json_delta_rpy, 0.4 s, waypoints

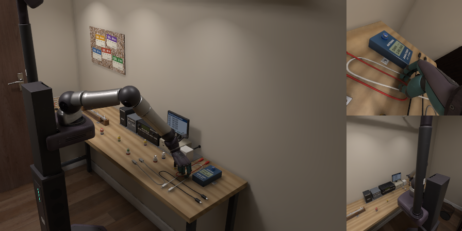R 477 -434 18, 5 -2 -100, 0 -100 1, 16, tips 15 32 124, 24 62 126, 6 62 125, -10 40 66, -22 39 59. Base. Camera -537 -1418 969, 62 67 -40, 74 -67 4

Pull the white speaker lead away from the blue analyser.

{"arm": {"position": {"x": 0.0, "y": 0.1, "z": -3.5}, "grip": 0.17, "thumb": {"thumb_x": 0.0, "thumb_y": -0.5, "thumb_z": 0.1}, "index": {"index_x": 0.1, "index_y": 0.2, "index_z": 0.1}, "middle": {"middle_x": 0.0, "middle_y": 0.2, "middle_z": 0.1}, "ring": {"ring_x": 0.0, "ring_y": 0.1, "ring_z": 0.9}, "little": {"little_x": 0.2, "little_y": 0.0, "little_z": 0.1}}}
